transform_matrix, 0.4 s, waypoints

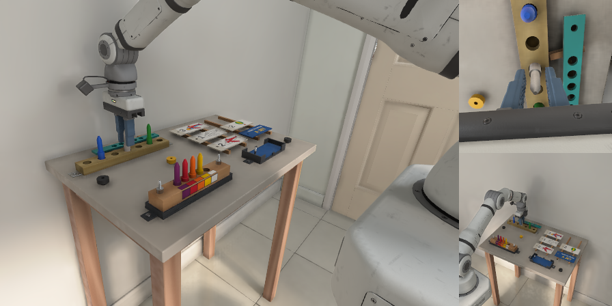R 753 154 812, 1 0 -100, 99 12 1, 25. Base. Camera 104 443 1090, 62 -67 -41, -70 -71 7
matrix: -0.124 0.992 0.007 0.753 0.992 0.124 0.002 0.154 0.002 0.007 -1.000 0.812; gripper: 0.025
base: 0.000 0.000 0.000

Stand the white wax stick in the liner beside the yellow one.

matrix: -0.128 0.992 0.012 0.753 0.992 0.128 0.000 0.154 -0.002 0.012 -1.000 0.813; gripper: 0.009
